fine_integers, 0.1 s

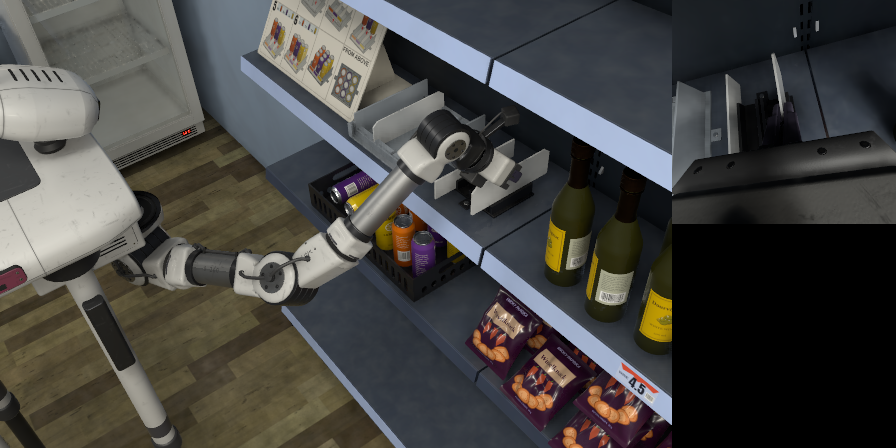R 828 -410 429, 70 1 -71, 0 -100 -1, 2. Base. Camera 90 -1113 1259, 35 65 -68, 83 -55 -11
82760,-41006,42912,-29024,-2,-11865,206,0,0,0

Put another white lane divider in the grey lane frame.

82639,-39303,45134,-28944,-7,-12053,12,-3,-1,2
